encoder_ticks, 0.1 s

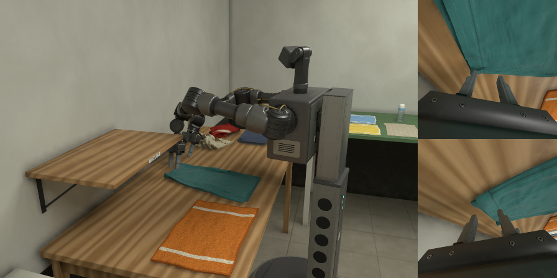R joints 88 5 -102 55 -49 22 65, 665 24 76, 7 54 -84, -99 13 0, 45. L joints 102 3 -130 65 -71 22 42, 625 188 74, -1 23 -97, -95 30 8, 44. Torso joints 693. Base. Camera -387 1579 765, 48 -82 -31, -87 -50 -2
3051,2110,885,2674,1488,2298,2787,45,3211,2079,566,2783,1241,2295,2528,44,693,0,0,2048

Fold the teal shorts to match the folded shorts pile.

3037,2060,869,2596,1502,2318,2771,45,3179,2043,557,2678,1236,2299,2575,44,693,0,0,2048
